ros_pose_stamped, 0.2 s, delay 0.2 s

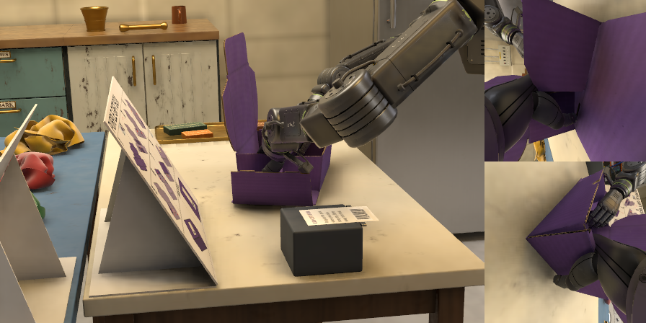R 510 -114 18, 48 1 -88, -9 100 -4, 21, tips 12 22 105, 17 56 105, 3 56 106, -10 57 102, -23 58 92. L 508 122 24, 62 0 -79, 0 100 0, 21, tips 13 -23 105, 18 -56 105, 4 -56 106, -11 -56 102, -23 -58 92. Base. Camera -104 1609 497, 39 -89 -26, -92 -39 -3
right_pose: {position: {x: 0.5101, y: -0.1143, z: 0.0184}, orientation: {x: -0.049, y: 0.968, z: -0.008, w: 0.247}}
right_gripper: {position: 0.0212}
right_thumb: {thumb_x: 0.0124, thumb_y: 0.0222, thumb_z: 0.1047}
right_index: {index_x: 0.0172, index_y: 0.0556, index_z: 0.1053}
right_middle: {middle_x: 0.0034, middle_y: 0.0563, middle_z: 0.1057}
right_ring: {ring_x: -0.0104, ring_y: 0.0572, ring_z: 0.1017}
right_little: {little_x: -0.0227, little_y: 0.0581, little_z: 0.0915}
left_pose: {position: {x: 0.5075, y: 0.1216, z: 0.0241}, orientation: {x: -0.002, y: 0.945, z: 0.000, w: 0.326}}
left_gripper: {position: 0.0205}
left_thumb: {thumb_x: 0.0126, thumb_y: -0.0227, thumb_z: 0.1046}
left_index: {index_x: 0.0182, index_y: -0.0557, index_z: 0.1052}
left_middle: {middle_x: 0.0038, middle_y: -0.0559, middle_z: 0.1056}
left_ring: {ring_x: -0.0106, ring_y: -0.0561, ring_z: 0.1024}
left_little: {little_x: -0.0231, little_y: -0.0577, little_z: 0.0919}
base: {forward: 0.0000, left: 0.0000, turn_left: 0.000}

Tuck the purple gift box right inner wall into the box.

right_pose: {position: {x: 0.5107, y: -0.1168, z: 0.0056}, orientation: {x: -0.051, y: 0.962, z: -0.001, w: 0.266}}
right_gripper: {position: 0.0514}
right_thumb: {thumb_x: 0.0123, thumb_y: 0.0062, thumb_z: 0.1037}
right_index: {index_x: 0.0183, index_y: 0.0750, index_z: 0.1050}
right_middle: {middle_x: 0.0034, middle_y: 0.0673, middle_z: 0.1057}
right_ring: {ring_x: -0.0104, ring_y: 0.0682, ring_z: 0.1017}
right_little: {little_x: -0.0227, little_y: 0.0691, little_z: 0.0915}
left_pose: {position: {x: 0.5091, y: 0.1209, z: 0.0232}, orientation: {x: -0.001, y: 0.946, z: 0.001, w: 0.325}}
left_gripper: {position: 0.0320}
left_thumb: {thumb_x: 0.0127, thumb_y: -0.0181, thumb_z: 0.1045}
left_index: {index_x: 0.0180, index_y: -0.0641, index_z: 0.1060}
left_middle: {middle_x: 0.0038, middle_y: -0.0615, middle_z: 0.1055}
left_ring: {ring_x: -0.0106, ring_y: -0.0617, ring_z: 0.1024}
left_little: {little_x: -0.0232, little_y: -0.0633, little_z: 0.0919}
base: {forward: -0.0001, left: 0.0000, turn_left: 0.000}
